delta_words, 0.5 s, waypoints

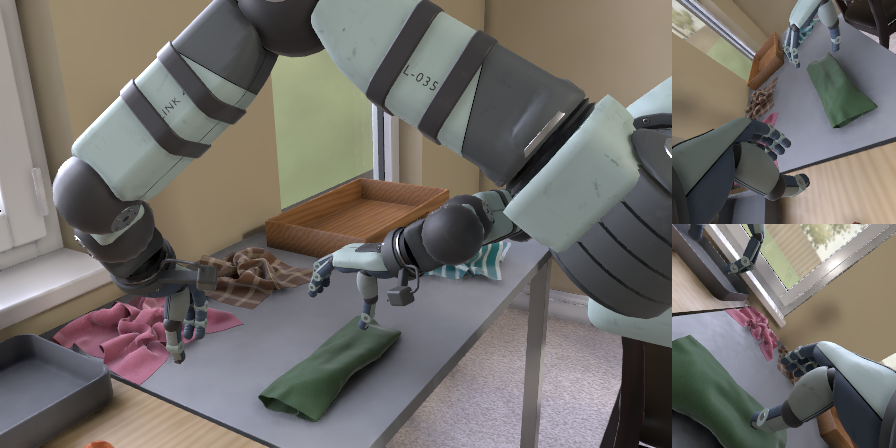R -12 381 765, -31 92 24, -76 -39 52, 69, tips 12 -2 104, 18 80 105, 3 80 105, -11 80 102. L -187 359 643, 0 100 -1, -14 -1 -99, 39, tips 13 -14 104, 18 -65 105, 3 -66 105, -11 -66 102. Base. Camera 1223, -1 33 94, 100 4 0

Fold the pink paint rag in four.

R left 3 down 3 away 5 tipnear 1 open 1t500500500i500500500m500500500r500500500 L left 3 down 3 away 5 tipaway 0 open 1t500500500i500501500m500500500r500501500 B578480501
